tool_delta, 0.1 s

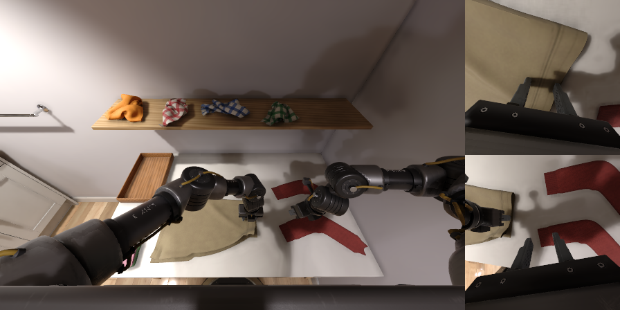R 269 637 260, -10 96 25, 94 1 35, 40. L 84 807 289, 1 100 0, 100 -1 0, 45. Base. Head 0 48. Camera 1609, 0 74 67, 100 0 0

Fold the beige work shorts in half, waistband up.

R500500500 L500500504 B500500500 E501500
